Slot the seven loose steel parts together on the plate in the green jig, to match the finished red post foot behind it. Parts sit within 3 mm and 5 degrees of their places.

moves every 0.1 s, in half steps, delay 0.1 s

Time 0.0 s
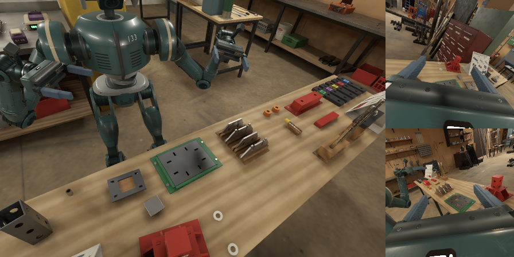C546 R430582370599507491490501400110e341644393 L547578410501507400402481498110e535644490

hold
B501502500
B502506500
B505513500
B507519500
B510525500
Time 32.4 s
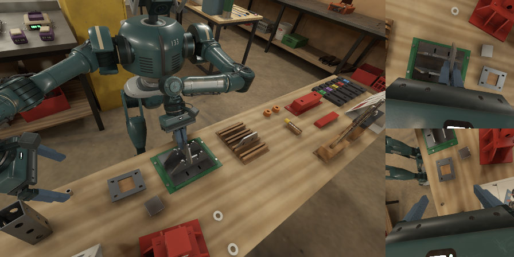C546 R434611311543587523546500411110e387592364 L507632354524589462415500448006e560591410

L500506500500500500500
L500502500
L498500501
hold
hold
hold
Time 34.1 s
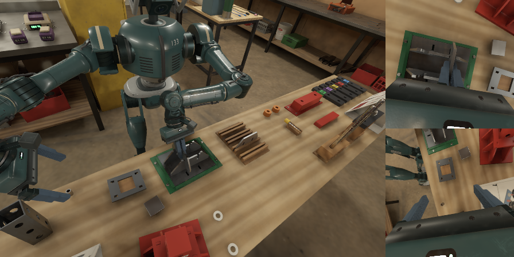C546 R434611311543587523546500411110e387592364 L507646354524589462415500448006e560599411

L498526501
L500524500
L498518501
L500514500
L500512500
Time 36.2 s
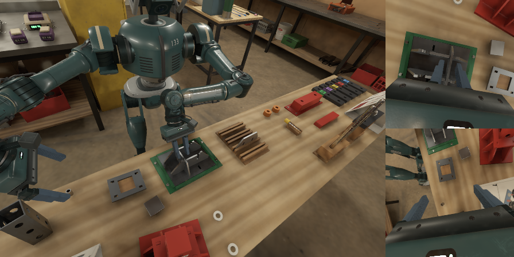C546 R433611311543587523546500411110e387592364 L508640355523589461413500450028e562596412

L552466520500530500500
L560476523500536500500
L561482524500538500500
L561484524498538501500
L562488526498538501500
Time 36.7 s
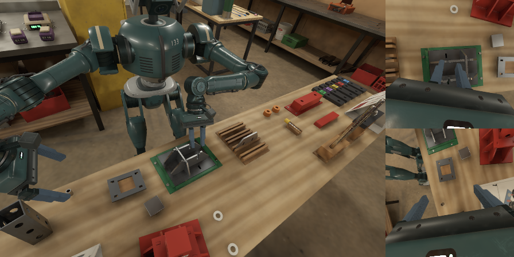C546 R434611311543587523546500411110e387592364 L523634361509589455402500480028e582593426

L562490526500538500500
L562492526500538500500
L562492526500538500500
L562494526499536498500e541494578
L562494526499538498500e533494575
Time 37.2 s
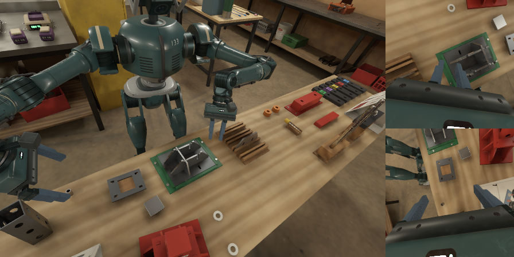C546 R434611311543587523546500411110e387592364 L541631369491589454402500519028e596593447

L562496528500538500500e528498574
L562498528498538501500e522502572
L562498528498538501500e518500568
L562498528499538498500
L561502529499538498500
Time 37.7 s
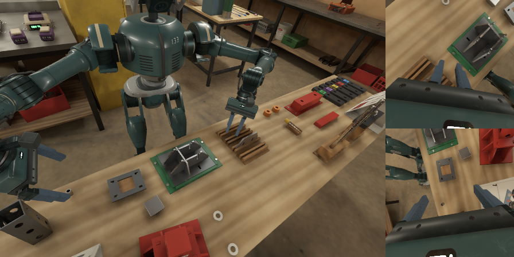C546 R434611311543587523546500411110e387591364 L557630376477588459413500548028e601592466

L561504529500540500500
L563506530500540500500
L563506530499538498500
L560512532499538498500
L559518530498536501500
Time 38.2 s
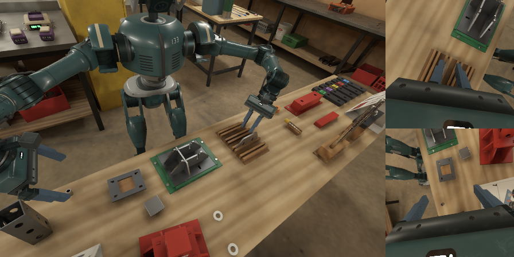C546 R434611311543587523546500411110e387591364 L573632384464588469435500576028e602593475

L548522522498530501500
L530526514499518498500
L513522507501508497500
L505516502
L502510499
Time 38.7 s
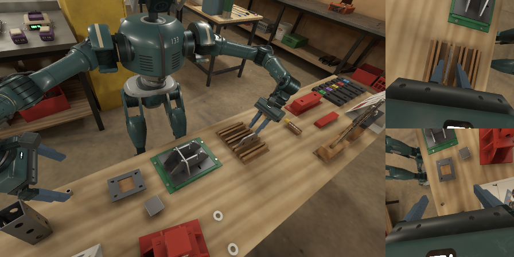C546 R434611311543587523546500411110e387591364 L581638387459588474447500585028e602594477

L500504500
hold
hold
hold
L491514496501502502500
L484530491
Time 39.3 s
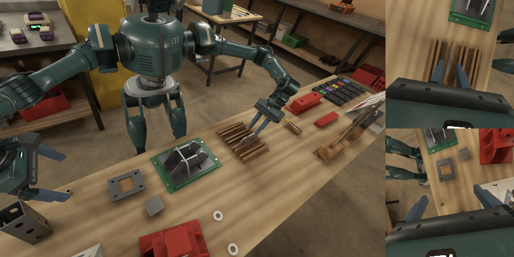C546 R434611311543587523546500411110e387591364 L580639387459588475448500585028e602595476

L486548491
L493556495
L497548499502500499500
L500536500
L500520500500500500500
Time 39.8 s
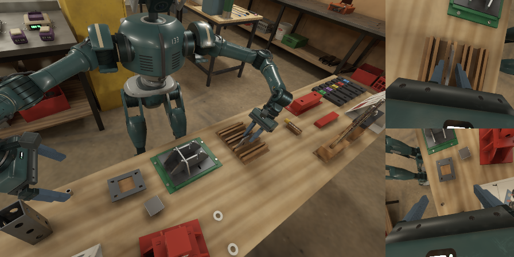C546 R434611311543587523546500411110e387591364 L578652386459588476448499585028e602599474

L500510500
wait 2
L500500500
hold
L500500500500500500472
hold
